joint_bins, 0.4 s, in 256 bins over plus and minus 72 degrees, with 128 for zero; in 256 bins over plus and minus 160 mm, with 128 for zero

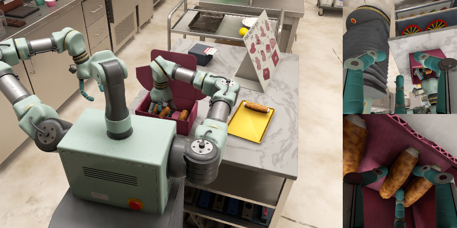R joints 88 10 -84 89 -132 117 135, 490 19 26, 0 0 -100, 9 100 0, 54, tips 0 -35 146, 30 17 147, -31 18 147. L joints 133 61 -121 115 -81 89 34, 403 255 159, -3 -34 -94, 97 23 -11, 60, tips 0 38 146, 33 -19 147, -33 -19 147. Torso joints 247. Base. Camera -523 -270 867, 76 18 -62, 23 -97 0

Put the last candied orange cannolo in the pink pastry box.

138 128 130 126 134 134 124 97 128 128 128 128 128 128 128 128 128 128 128 128 128 128 128 128 109 128 128 128 128 128 128 128 128 128 128 128 128 128
